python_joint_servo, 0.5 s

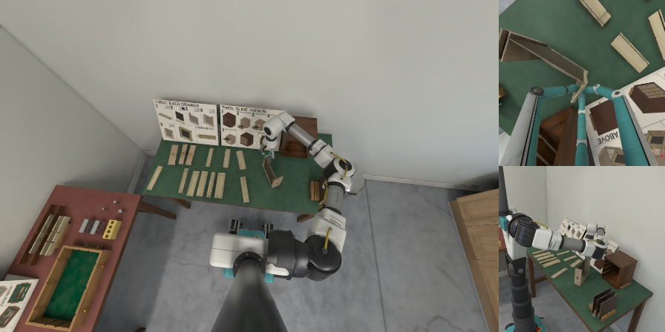R joints 71 25 -77 77 -107 91 -160, 564 -52 153, -3 -1 -100, 88 48 -3, 2, tips 0 -13 198, 3 3 199, -4 3 199. Torso joints 479. Base. Camera 37 1 1180, 39 5 -92, 12 -99 0
arm.servo_j([1.237, 0.443, -1.352, 1.336, -1.871, 1.591, -2.784])
arm.gripper.move(0.002)
arm.move_thumb(0.000, -0.013, 0.198)
arm.move_index(0.003, 0.003, 0.199)
arm.move_middle(-0.004, 0.003, 0.199)
torso.move(0.479)
base.move(0.000, 0.000, 0.000)

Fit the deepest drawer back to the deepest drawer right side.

arm.servo_j([1.229, 0.442, -1.356, 1.329, -1.875, 1.581, -2.797])
arm.gripper.move(0.023)
arm.move_thumb(0.000, 0.007, 0.191)
arm.move_index(-0.021, -0.012, 0.185)
arm.move_middle(0.020, -0.011, 0.186)
